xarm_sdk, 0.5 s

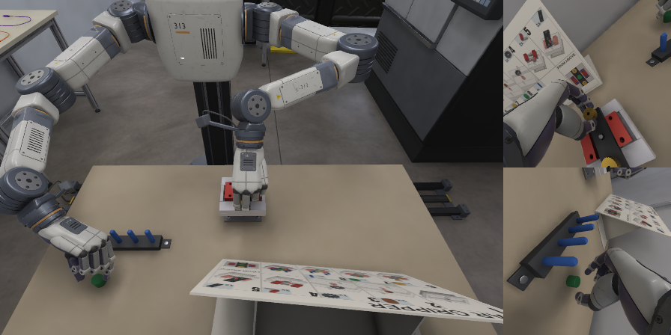R 776 -177 41, 57 0 -82, 0 100 0, 24, tips 15 20 125, 15 73 126, 6 44 74, -10 40 66, -21 39 60. L 622 144 95, -1 0 -100, -100 4 1, 17, tips 16 -31 124, 23 -64 125, 6 -62 125, -9 -40 58, -21 -39 53. Camera 980 152 607, -67 2 -74, 2 100 1
right.set_servo_cartesian([776.3, -176.7, 41.3, 179.9, 34.7, -179.8])
right.set_gripper_position(209)
right.move_thumb(14.8, 19.8, 124.6)
right.move_index(15.1, 73.1, 125.8)
right.move_middle(6.3, 43.7, 74.5)
right.move_ring(-9.8, 40.2, 65.9)
right.move_little(-21.4, 39.0, 59.6)
left.set_servo_cartesian([622.2, 143.7, 94.6, 179.6, 0.2, -92.1])
left.set_gripper_position(150)
left.move_thumb(16.1, -31.2, 123.6)
left.move_index(23.2, -63.8, 125.1)
left.move_middle(6.1, -62.5, 124.9)
left.move_ring(-9.4, -40.4, 57.8)
left.move_little(-21.0, -39.5, 52.6)

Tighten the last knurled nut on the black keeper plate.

right.set_servo_cartesian([776.5, -177.2, 41.0, 179.9, 34.7, -179.8])
right.set_gripper_position(211)
right.move_thumb(14.5, 20.3, 124.9)
right.move_index(14.9, 73.3, 125.8)
right.move_middle(6.3, 43.7, 74.8)
right.move_ring(-9.9, 39.6, 66.0)
right.move_little(-21.7, 39.0, 59.7)
left.set_servo_cartesian([622.1, 142.3, 94.4, 180.2, -0.2, -142.0])
left.set_gripper_position(19)
left.move_thumb(17.5, -55.8, 113.7)
left.move_index(21.3, -50.4, 120.8)
left.move_middle(5.8, -50.2, 119.7)
left.move_ring(-10.4, -41.6, 56.4)
left.move_little(-20.9, -40.4, 51.7)
